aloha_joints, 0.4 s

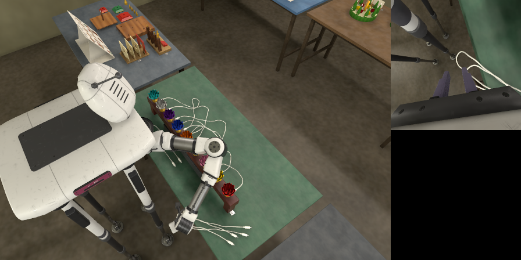R joints 43 102 114 117 -110 -75 -54, 198 -336 853, 4 37 -93, 99 -11 -1, 29. Torso joints 681. Base. Camera 63 -723 2248, 32 47 -82, 81 -58 -2
[0.757, 1.781, 1.990, 2.051, -1.923, -1.303, -0.950, 0.26, 0.681, 0.000, 0.000, 0.000]

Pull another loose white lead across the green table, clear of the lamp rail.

[0.758, 1.772, 1.997, 2.048, -1.912, -1.297, -0.951, 0.26, 0.681, 0.000, 0.000, 0.000]
